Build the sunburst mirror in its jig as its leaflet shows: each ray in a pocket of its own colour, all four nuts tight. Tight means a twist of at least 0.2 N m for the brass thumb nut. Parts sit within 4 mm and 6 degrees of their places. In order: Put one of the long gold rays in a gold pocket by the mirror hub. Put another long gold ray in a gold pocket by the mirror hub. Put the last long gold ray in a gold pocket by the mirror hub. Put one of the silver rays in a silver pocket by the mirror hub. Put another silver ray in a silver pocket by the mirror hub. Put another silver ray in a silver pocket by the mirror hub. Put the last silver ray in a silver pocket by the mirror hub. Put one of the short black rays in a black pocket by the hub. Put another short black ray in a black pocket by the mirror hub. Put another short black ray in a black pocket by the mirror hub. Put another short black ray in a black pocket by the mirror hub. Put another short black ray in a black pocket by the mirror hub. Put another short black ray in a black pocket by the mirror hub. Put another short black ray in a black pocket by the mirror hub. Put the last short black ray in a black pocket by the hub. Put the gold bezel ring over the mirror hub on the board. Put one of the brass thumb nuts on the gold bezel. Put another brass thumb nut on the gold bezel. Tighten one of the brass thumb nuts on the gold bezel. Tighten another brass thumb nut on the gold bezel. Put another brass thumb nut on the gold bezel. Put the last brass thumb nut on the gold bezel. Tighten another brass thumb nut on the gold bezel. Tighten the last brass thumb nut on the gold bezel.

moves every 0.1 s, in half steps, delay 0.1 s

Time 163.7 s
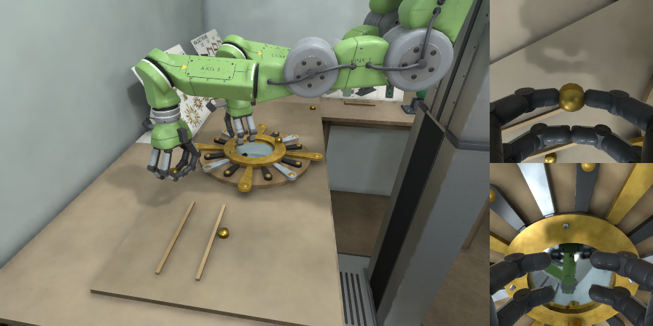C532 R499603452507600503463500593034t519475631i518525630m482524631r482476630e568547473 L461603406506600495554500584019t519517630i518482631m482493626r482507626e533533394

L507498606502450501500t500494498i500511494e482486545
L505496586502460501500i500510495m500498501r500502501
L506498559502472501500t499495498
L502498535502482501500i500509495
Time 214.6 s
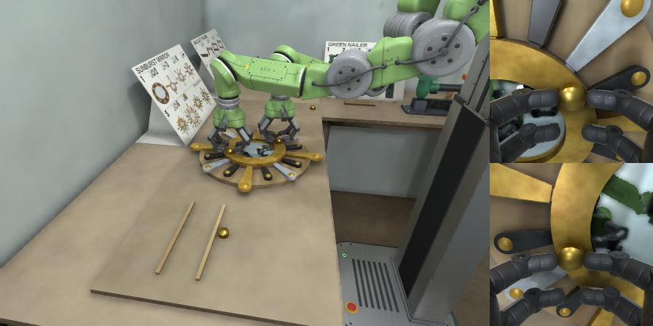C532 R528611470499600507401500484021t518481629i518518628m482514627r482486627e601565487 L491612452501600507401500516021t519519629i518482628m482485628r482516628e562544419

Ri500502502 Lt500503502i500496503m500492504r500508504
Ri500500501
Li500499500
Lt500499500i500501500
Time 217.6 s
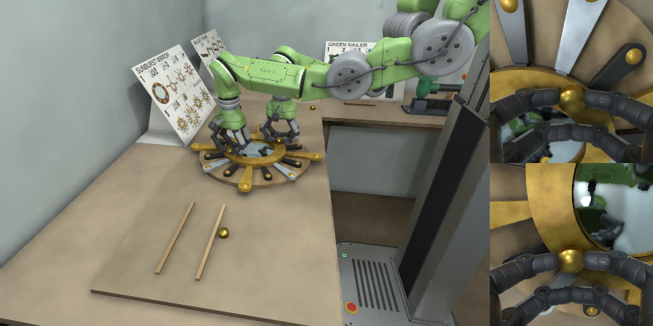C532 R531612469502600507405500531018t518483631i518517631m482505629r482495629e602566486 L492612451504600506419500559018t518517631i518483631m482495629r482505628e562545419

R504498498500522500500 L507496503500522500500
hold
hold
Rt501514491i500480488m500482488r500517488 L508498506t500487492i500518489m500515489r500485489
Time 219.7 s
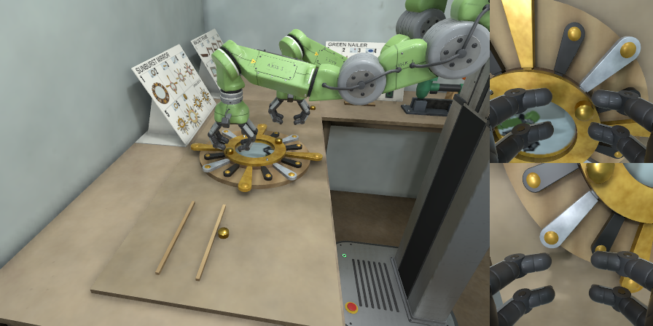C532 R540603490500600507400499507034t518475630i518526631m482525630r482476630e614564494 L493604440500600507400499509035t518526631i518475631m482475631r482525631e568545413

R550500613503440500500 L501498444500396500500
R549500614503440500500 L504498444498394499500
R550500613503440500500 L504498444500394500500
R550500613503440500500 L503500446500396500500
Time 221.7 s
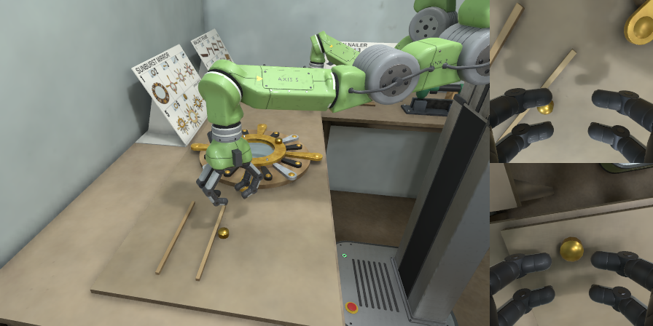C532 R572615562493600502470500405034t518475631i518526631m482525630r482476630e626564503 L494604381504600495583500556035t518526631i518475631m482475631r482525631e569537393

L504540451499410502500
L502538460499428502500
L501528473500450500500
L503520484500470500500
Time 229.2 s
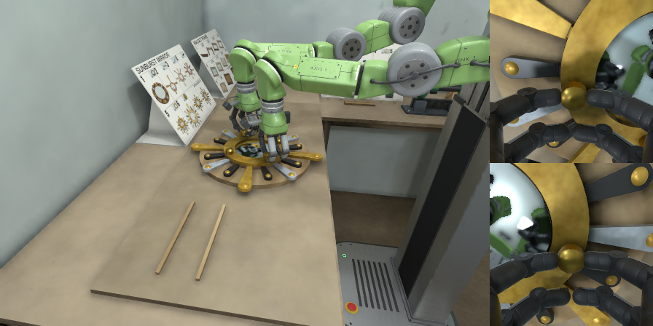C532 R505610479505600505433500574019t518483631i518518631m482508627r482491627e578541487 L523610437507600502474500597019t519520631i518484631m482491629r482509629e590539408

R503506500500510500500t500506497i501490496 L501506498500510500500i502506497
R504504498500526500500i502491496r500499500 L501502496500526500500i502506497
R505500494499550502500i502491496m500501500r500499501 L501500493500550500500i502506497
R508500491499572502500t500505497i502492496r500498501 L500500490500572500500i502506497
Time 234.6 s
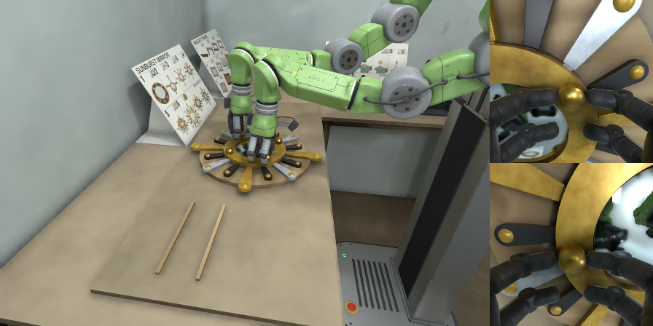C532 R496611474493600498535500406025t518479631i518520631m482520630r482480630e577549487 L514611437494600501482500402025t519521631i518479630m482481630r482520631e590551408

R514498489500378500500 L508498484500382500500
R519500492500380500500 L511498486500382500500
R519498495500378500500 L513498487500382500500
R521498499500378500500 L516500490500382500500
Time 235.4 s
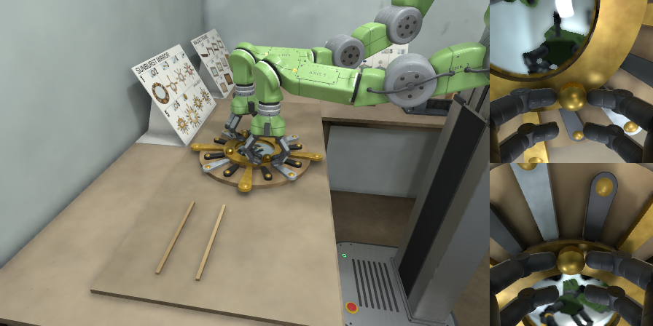C532 R503611472503600494585500553025t518479631i518520631m482520631r482480630e578546487 L518611432500600493600500496025t519521631i518479630m482480630r482520631e590544408

R512498517500378500500 L516498508500380500500
R509498518500378500500 L517498511500382500500
R503498518500378500500 L514500514500382500500
R500500518500382500500 L510500516500384500500
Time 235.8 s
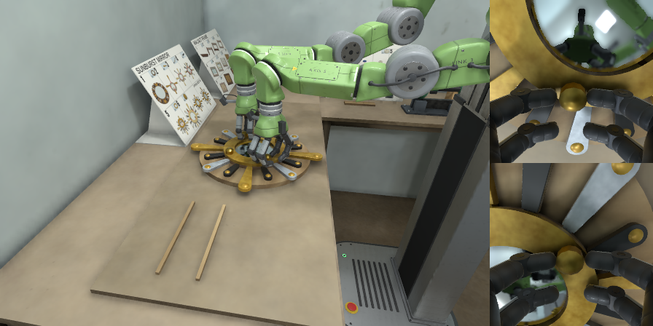C532 R506611475507600499513500599025t518479631i518520631m482520631r482480630e578543487 L521611434505600495568500574025t519521631i518479630m482480630r482520631e590539408

R497498516500394500500 L506498515500396500500
R496498512502412501500 L504498514500414500500
R497498507502440501500e496484499 L502498510500440500500
R499498504500466500500 L503498505500466500500
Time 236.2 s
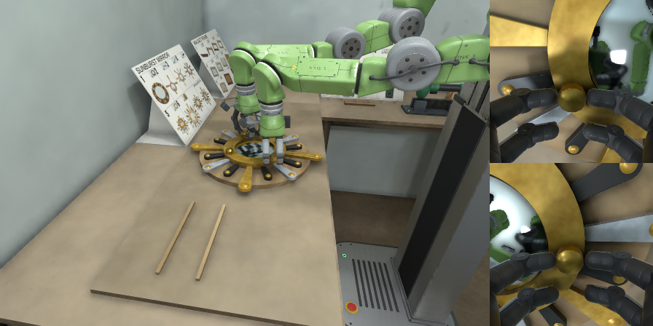C532 R505611479505600504441500581025t518479631i518520631m482520631r482480630e578541487 L523611437507600500500500600025t519521631i518479630m482480630r482520631e589536409

R500496503500486500500 L502498501500486500500
L503500500500496500500
hold
hold
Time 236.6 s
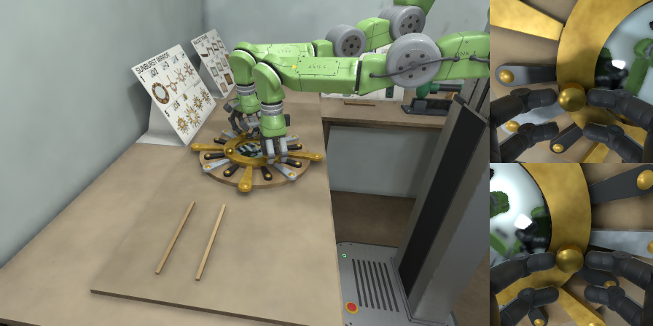C532 R504611479505600505429500570025t518479631i518520631m482520631r482480630e577539487 L523611437507600501483500599025t519521631i518479630m482480630r482520631e589534409

hold
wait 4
R504498501500504500500t500506500i500495500m500495500r500505500 L503498500500504500500t500494500i500505500m500504500r500495500
R506498499500512500500e499498502 L503498500500512500500e500512500
R505498497500530500500t500500499i500495500m500495500r500505500 L503498497499530502500t499500500i500505500m500505500r500495500
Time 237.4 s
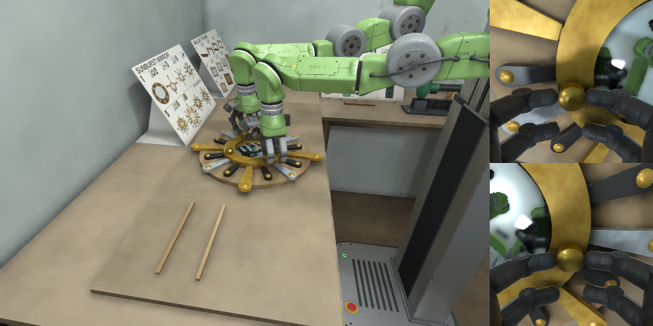C532 R505611479505600505431500572021t518481631i518519631m482517631r482482631e578539487 L523611437507600501486500599021t519518631i518481631m482482630r482518631e589534409

R505498494500554500500t500503497i500495497m500496498r500504498 L502500491499552502500t500498498i500505498m500504499r500496498
R506500489500582500500t500510494i500485491m500488493r500512493 L500500487500582500500t500491494i500514492m500512493r500488492
R507498485499606502500t500516491i500478485m500481487r500519487e496502499 L497498485500604500500t500484490i500522486m500519487r500481487e498520499
R504498483499616502500t500517490i500477485m500483488r500517489 L493498484500614500500t500484490i500522485m500517488r500483488
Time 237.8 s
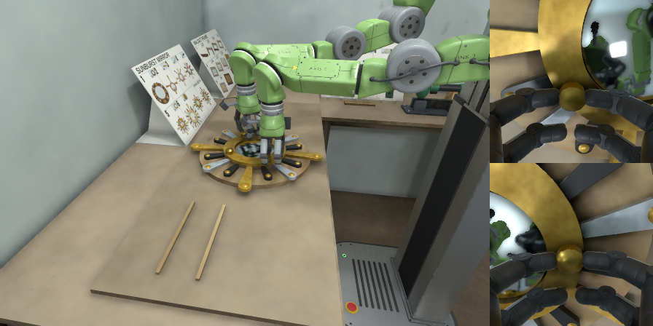C532 R506611477507600503470500595019t518482630i518517630m482508626r482492626e578540487 L523611435507600498531500595018t519517630i518483630m482492626r482508626e590537408

R501496483499620502500t500518491i500476486m500488494r500511495 L490496487500616500500t500484491i500522487m500511494r500489495
R495496483500620500500t500516492i500478488m500491496r500509496 L486496489500616500500t500486493i500520489m500509496r500491497
R491498485500620500500t500513493i500481490m500493497r500506498 L485496493500616500500t500488494i500518491m500507498r500494498
R489498488500620500500t500510494i500485492m500497499r500503499 L484498495500616500500t500490495i500514493m500503499r500497499
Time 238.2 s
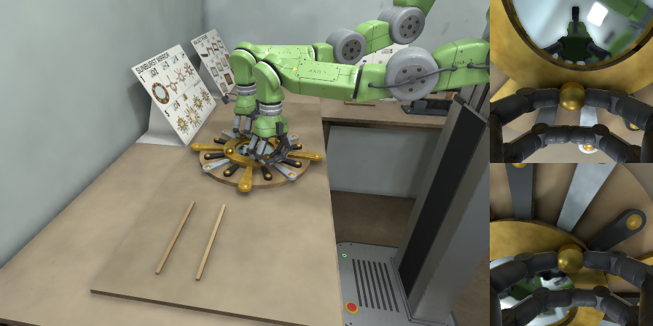C532 R505611473506600496553500585018t519483631i518517631m482505626r482494626e578542487 L520611432503600494591500540017t519517631i518483630m482494626r482505626e590541408

R486498491500620500500t500508496i500488494m500500501r500499501 L483498499500616500500t500492496i500510495m500501500r500500501
R485498496499620502500t500506497i500491496m500502501r500497502 L485498503500616500500t499494497i500508496m500498501r500502501
R483498499499620502500t500505497i500492496m500504501r500496502 L485498506500616500500t499495498i500506497m500497502r500504502
R483498505500620500500t500504498i500494497m500504502r500496502 L487498510502616501500t500496498i500505498m500496502r500504502
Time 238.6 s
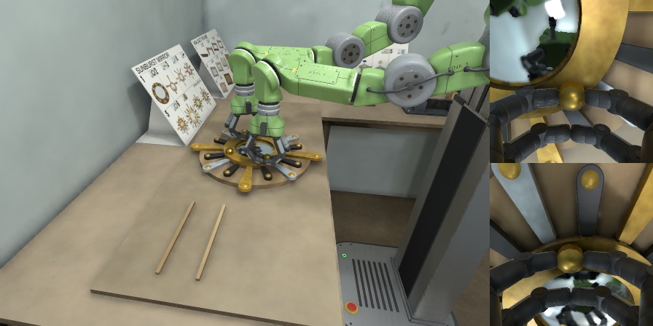C532 R502611471501600493599500515018t519482631i518517631m482507627r482492627e578545487 L516611432498600493591499459018t519517631i518483631m482492627r482507627e590544408

R484498507500620500500i500495498m500504502r500496502 L490498512502616501500t500497498i500504498m500496501r500504502
R487500510500620500500t500503499m500503502 L493498515500616500500m500496501r500503501
R489500514499620502500e499502502 L495498516500616500500t500497499i500504498r500503501e496520502
R492498516500620500500t500505498i500493497m500500499r500500499 L499498517500616500500t500496498i500507497m500501500r500499500
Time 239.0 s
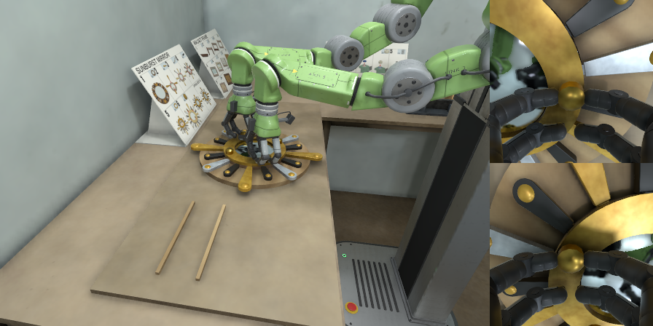C532 R498611472495600495575500434020t519482632i518518632m482511630r482488629e577546487 L514611435494600498530500405019t518517631i518482631m482488629r482511629e590547408

R495498519500620500500t500506497i500491496m500498498r500502499 L503498518500616500500t500494497i500509496m500504498r500496498
R498500519500620500500i500490495m500497498r500503498 L506498518500616500500t500493496i500511494m500506497r500494497
R502500520500618500500t500507496i500489494m500496498r500504498 L509498518500616500500t500493497i500511495
R506498521500618500500i500488494 L514498514500616500500t500494497m500502499r500498499
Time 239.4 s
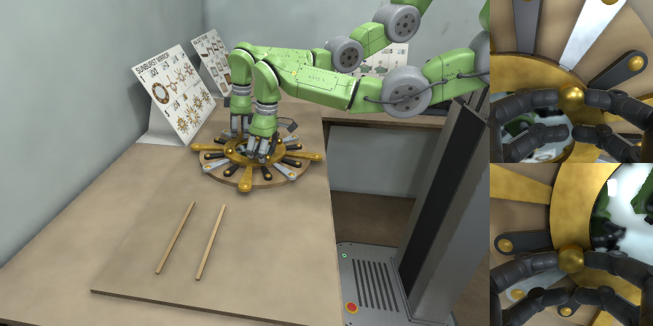C532 R496611476493600500498500400019t519483631i518518631m482509628r482490628e577547487 L514611439494600503449500414018t518516631i518482631m482492627r482507627e590551408

R510498519500620500500 L516498513500616500500i500509496m500499501r500501501
R513498516500620500500i500489495 L516498508500616500500t500495497m500498501r500502501
R516498513500620500500t500506497i500490495m500501500 L519498505500616500500t500496498i500507497m500497501r500503501
R518498510500618500500t500505498i500491496m500501501r500499501 L520498501500616500500t500497499i500506498m500497502r500503502
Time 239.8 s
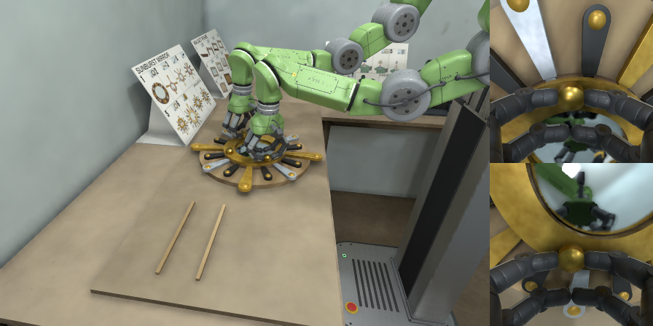C532 R498611479495600505423500436018t519483631i518518631m482507627r482492627e578548488 L517611441498600507402500481018t519516631i518482631m482491627r482508628e590553408

R519498508500616500500m500502501r500498501 L520498498500614500500t500497499m500497502r500503502
R517498504500604500500t500504498i500492497m500502502r500497502 L517498495500602500500m500498501r500502501
R516498500500588500500i500493497m500503501 L513498493500588500500
R511498499500562500500t499504498r500498501 L509498495498562499500
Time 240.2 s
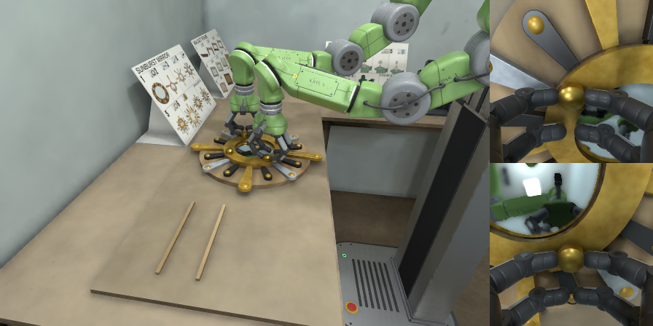C532 R502611481500600507401500510019t519482631i518518631m482509628r482490628e578550488 L521611441503600506417499555019t519517632i518482631m482488629r482511629e590554408

R507498501500538500500 L505500497498538499500i499507496m500501499r500499499
R504498501500518500500 L504500498500518500500t500495497i499508496m500502499r500498499
Rt500506497i500491496m500498499r500502499 Li499509496m500503499r500497499
Rt501507496i500490495m500496498r500503498 Lt500494497i499510495m500504498r500496498
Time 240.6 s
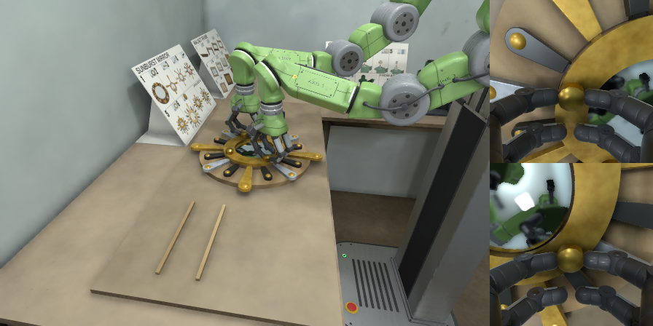C532 R503611480502600507406500535019t518482632i518518631m482511628r482488629e578550488 L522611440505600505433500574018t519517631i518482631m482489628r482510629e590555408

Ri500489495m500496498r500504498 Li499510495
Rt500506497i500492496m500498499r500502499 Lt500495498i500507497m500501500r500499500
R502498501500496500500t500502499i500497499m500501501r500499501 L502498501500496500500t500498499i500503499m500499501r500501501
R500498500500488500500t500499500i500501500m500503501r500497501 L502498501500488500500t500501500i500499500m500498501r500502501
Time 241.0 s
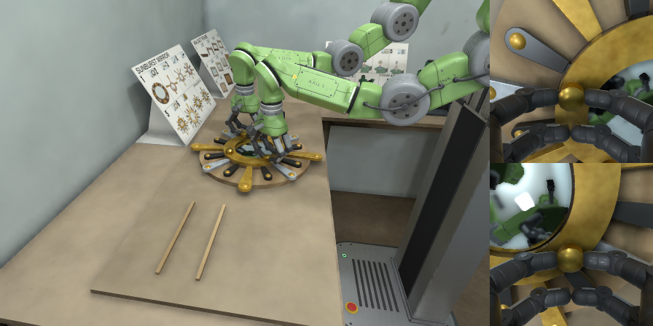C532 R503611480502600507406500534019t519482631i518517631m482507627r482492627e578550488 L522611440505600505432500574018t519517631i518482631m482492627r482507628e590555408

R497498503500470500500t500499500i500501500m500504501r500496501 L497498503500470500500t500502500i500499500m500497501r500503501
R493498502500446500500t500498500i500502500m500504501r500496501 L495498506500448500500t500502500i500498500m500496501r500504501
R490498500500418500500t500498500i500503500m500504501r500496501 L491498505500418500500t500502499i500498499m500496500r500504500
R487498497500394500500t500496500i500504500m500504500r500496500 L488498506500396500500t500503500i500497500m500496500r500504500
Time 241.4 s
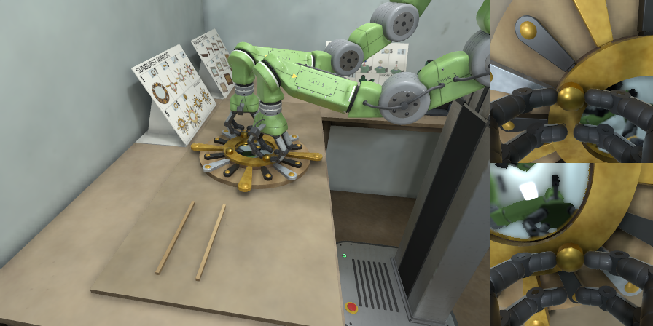C532 R501611481500600507400500506023t519480632i518519631m482512628r482487629e578549488 L520611441503600506415500552023t519519631i518480631m482488629r482511629e590554408

R485498496500382500500t499498499i500501499m500505500r500495500 L485498503500384500500t500502500i500497500m500497500
R486498491500380500500t500500499m500505501r500495501 L484498500500384500500i500499500m500497500r500503500
R489498488499380502500t500502500m500505502 L485498496500384500500i500501500m500496501r500505501
R491498485499380502500t500502500i500499500 L487498494500382500500t500499500i500502500m500496502r500505502e497496500
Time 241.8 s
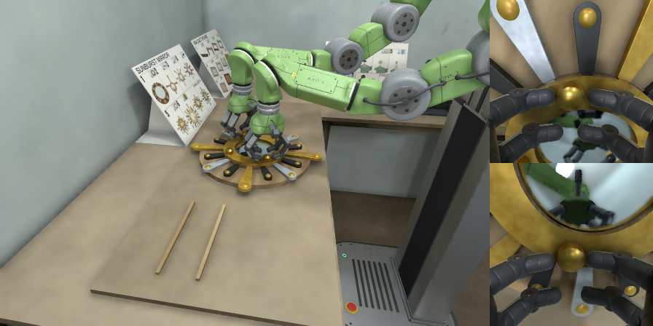C532 R498611479495600505429500429027t518478631i518521631m482517629r482482629e577548487 L517611441498600507404500472028t519522631i518477631m482484628r482515629e590552408

R497498485500380500500r500498501 L489498488499382502500m500496502r500504502e499500502
R500498482500380500500e497494500 L490498487499382502500r500503501e499492502
R502498481500380500500e498500499 L494500485500384500500t500499499e497488500
R507498482500380500500 L497500485502384501500
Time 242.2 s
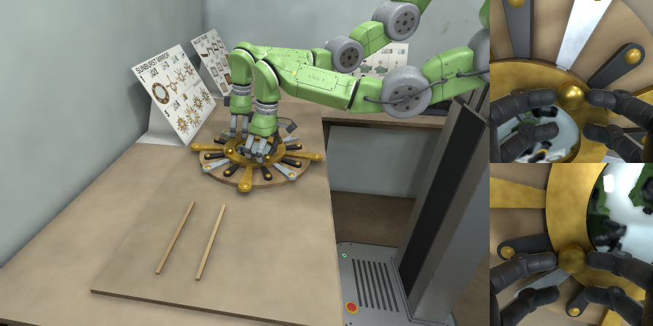C532 R497611475493600499509500400025t518479631i518521631m482520630r482480630e578547487 L514611439494600503458500409025t519521631i518479631m482480630r482520630e590551408

R510498485500380500500 L500498482499382502500
R514498486499380502500 L504498483500382500500
R518498491499380502500 L510498485500382500500
R518498494502380501500 L513498484500384500500
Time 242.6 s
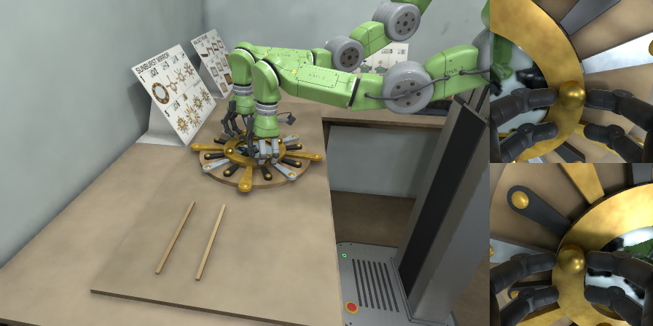C532 R498611472496600494582500443025t518479631i518521631m482520630r482480630e578547487 L514611435494600497541500409025t519520630i518479631m482480630r482520630e590548408

R520500498502380501500 L514498489500384500500
R521498499500380500500 L518498491500382500500
R520498504500380500500 L519500495500382500500
R519498508500380500500 L520498498500382500500
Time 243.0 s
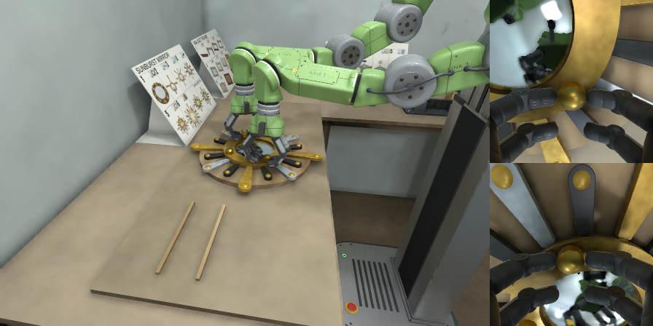C532 R502611471501600493597501525025t518479631i518520631m482520630r482480630e578546487 L517611432498600493595500470025t519520630i518479631m482480630r482520630e590545408

R517498511500380500500 L520498501500382500500
R514498514500380500500 L519498505500382500500e497490500
R512500517501380498500 L516500508500384500500
R506500518500380500500 L514498511500384500500
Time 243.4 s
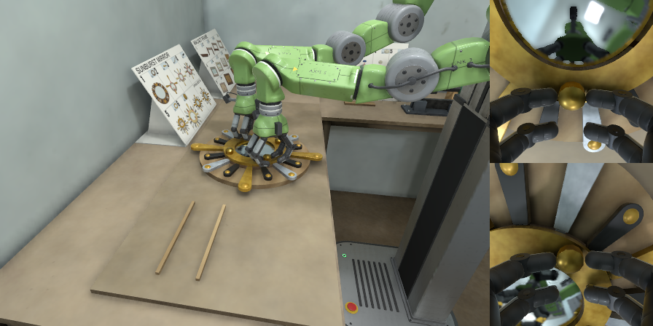C532 R505611474506600497543500590025t518479631i518520631m482520630r482480630e578544487 L520611433504600494585500552025t519520630i518479631m482480630r482520630e590542408

R503498518500380500500 L513500513500382500500
R500498518502382501500 L510498516500384500500
R497498516502394501500 L507498516500396500500
R496498512500412500500 L504498514500414500500
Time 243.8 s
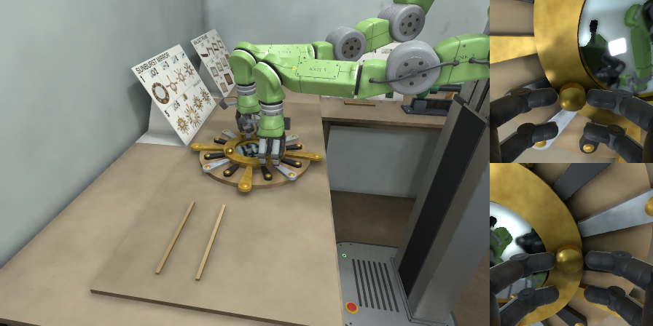C532 R505611478506600503460500592025t518479631i518520631m482520630r482480630e578540487 L523611436507600499518500598025t519520630i518479631m482480630r482520630e590538408

R497498507500440500500 L502498510500442500500
R499498504500466500500 L501500506500466500500
R500498503500486500500 L502498501500484500500
R502498501
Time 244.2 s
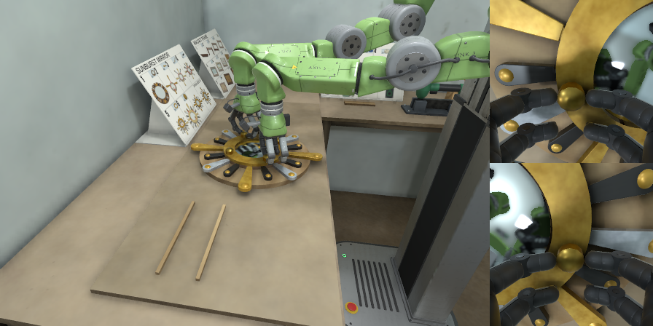C532 R504611479505600505428500570025t518479631i518520631m482520630r482480630e578539487 L522611438507600501480500598025t519520630i518479631m482480630r482520630e589536409

hold
hold
R503498500500504500500t500504500i500497500m500498501r500502501 L503500500500506500500t500497500i500503500m500503500r500497500
R503500500500512500500t500506500i500495500m500496501r500505501 L503500500500514500500t500495500i500505500m500505500r500495500
R505500497500532500500t500500499i500495500m500495500r500505500 L503500497500532500500t500500501i500505500m500505500
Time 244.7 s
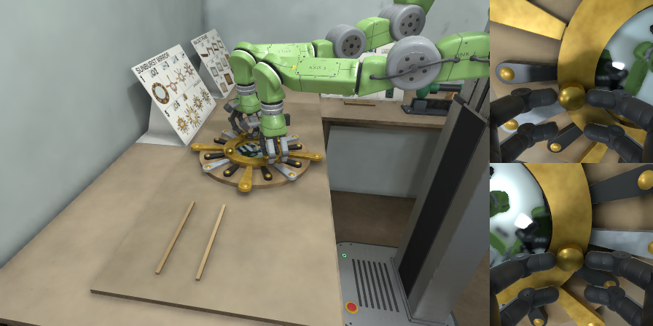C532 R504611479505600505429500570023t518480631i518520631m482519630r482480631e578539487 L523611438507600501481500598023t519520630i518480631m482480631r482520630e589536409

R505498494500554500500t500502498i500496498m500496498r500504498 L502498491500552500500t500499499i500505498m500503499r500497499
R506498489500582500500t500509494i500487492m500488492r500512492 L500498487500580500500t500492495i500514492m500511493r500489493
R507498485499606502500t500516491i500479486m500481487r500519487e497506500 L497498485500604500500t500485491i500521486m500519487r500481487e500520500
R504496483499618502500t500517490i500477485m500482488r500518488e502514501 L494498485499616502500t500484490i500523484m500519487r500481487e499514502
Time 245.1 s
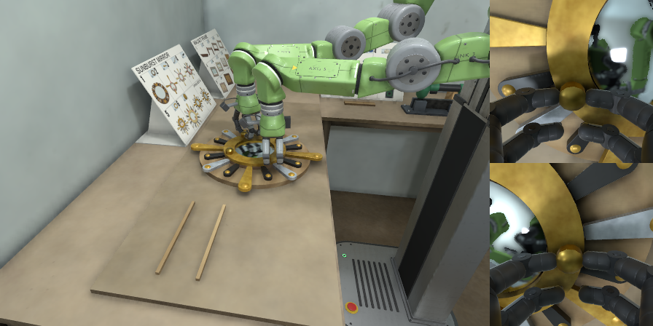C532 R505611478507600503459500591019t518482630i518516630m482512628r482487628e577540487 L523611436507600499518500598019t519518630i518483631m482487628r482513628e589537408

R501494483500620500500t500518491i500476486m500488495r500512494 L490496487500618503500t500483490i500524485m500513494r500487494
R497496485500620500500t501516491i500478487m500490496r500510495 L488496490500618500500t500485492i500522487m500511495r500489495
R494496485500620500500t501514492i500480489m500492497r500508497 L485496490500616500500t500487493i500520489m500508497r500492497
R489496488500620500500t501511494i500484491m500496498r500505498 L484496495500616500500t499489494i500516491m500504498r500496498
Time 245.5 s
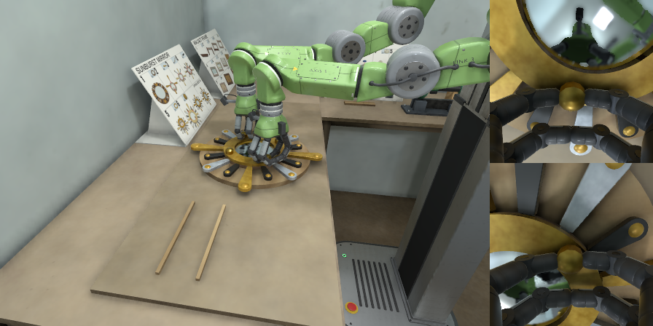C532 R505611474506600497542500591017t518483631i518516631m482505625r482494626e578543487 L521611433504600494585500552017t519517630i518483631m482494626r482506625e590540408

R486496491500620500500t500508496i500488494m500500501r500501500 L483496499500618500500t499492496i500512494m500501500r500499500
R484498495500620503500t500506497i500491496m500502502r500498501 L485496503500618500500t500494497i500509496m500498501r500502502
R483498499500620503500t499505497i500493496m500504502r500497501 L485496506500616500500t500495498i500507497m500497502r500504503
R485498503500620500500t499504498i500494497m500505502r500496502 L487498510500616500500t500496498i500506497m500496502r500504502
